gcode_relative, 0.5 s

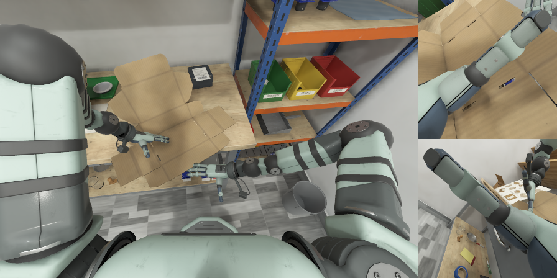R 318 13 842, -10 46 -88, 18 88 44, 81, tips 103 1 26, 23 120 82, 4 128 86, -15 122 82. L 410 238 913, -32 5 -95, -66 70 26, 81, tips 103 -1 27, 22 -121 81, 4 -134 79, -15 -125 78. Base. Head 0 56. Camera 121 -3 1443, 56 0 -83, 0 -100 0

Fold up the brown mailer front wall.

T1 G91 G1 X32.3 Y10.1 Z48.0 A-4.8 B-1.4 C9.2 S80.6
T1 M100 (middle) -0.8 3.4 -3.8
T2 G91 G1 X0.1 Y-0.1 Z0.0
T2 M100 (middle) 2.9 3.0 2.9
T2 M100 (ring) 4.4 -9.5 -9.3
